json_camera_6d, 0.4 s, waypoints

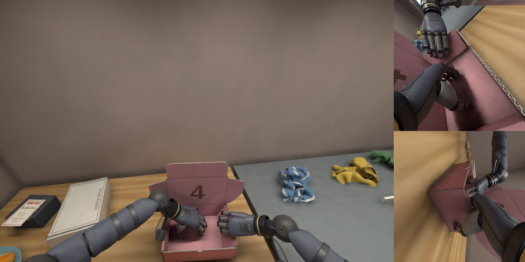R 127 378 631, -21 36 91, -98 -4 -21, 26, tips 16 31 123, 21 73 125, 4 70 125, -12 70 122, -28 71 109. L -23 411 629, 2 87 50, -100 4 -3, 62, tips 15 -8 124, 21 -85 125, 3 -85 125, -13 -86 122, -28 -88 109. Base. Head -12 30. Camera 686, 0 -87 -49
{"right": {"position": [0.127, 0.378, 0.631], "rotation": [0.036, 0.931, -0.363, -0.977, -0.043, -0.209], "gripper": 0.026, "thumb": [0.016, 0.031, 0.123], "index": [0.021, 0.073, 0.125], "middle": [0.004, 0.070, 0.125], "ring": [-0.012, 0.070, 0.122], "little": [-0.028, 0.071, 0.109]}, "left": {"position": [-0.023, 0.411, 0.629], "rotation": [0.051, 0.495, -0.867, -0.999, 0.042, -0.035], "gripper": 0.062, "thumb": [0.015, -0.008, 0.124], "index": [0.021, -0.085, 0.125], "middle": [0.003, -0.085, 0.125], "ring": [-0.013, -0.086, 0.122], "little": [-0.028, -0.088, 0.109]}, "base": [0.000, 0.000, 0.000], "head": [-0.207, 0.519]}

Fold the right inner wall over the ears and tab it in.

{"right": {"position": [0.130, 0.381, 0.638], "rotation": [0.034, 0.959, -0.280, -0.980, -0.023, -0.199], "gripper": 0.006, "thumb": [0.017, 0.042, 0.121], "index": [0.021, 0.062, 0.123], "middle": [0.004, 0.065, 0.124], "ring": [-0.012, 0.066, 0.122], "little": [-0.027, 0.067, 0.109]}, "left": {"position": [-0.023, 0.420, 0.634], "rotation": [0.046, 0.492, -0.869, -0.998, 0.056, -0.021], "gripper": 0.047, "thumb": [0.012, -0.014, 0.124], "index": [0.021, -0.086, 0.125], "middle": [0.003, -0.085, 0.125], "ring": [-0.012, -0.086, 0.122], "little": [-0.028, -0.088, 0.109]}, "base": [0.000, 0.000, 0.000], "head": [-0.207, 0.519]}
